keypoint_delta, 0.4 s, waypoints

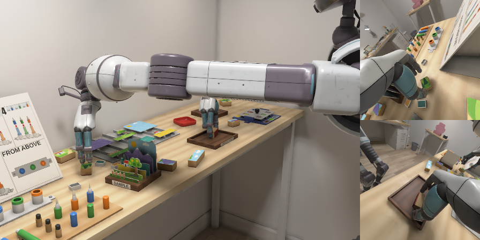R 136 539 1582, 16 99 -6, -33 0 -95, 44, tips 22 13 153, 21 102 155, 9 54 93. L -312 500 1236, 0 100 0, -14 0 99, 59, tips 21 -19 153, 30 -98 155, 6 -98 154. Base. Camera 571, 0 30 95, 100 0 0

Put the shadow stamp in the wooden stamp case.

R500501500498499494502499506t500505500i500495500m500500500 L500500500499500504501500495t500501500i500500500m500500500 B500500500
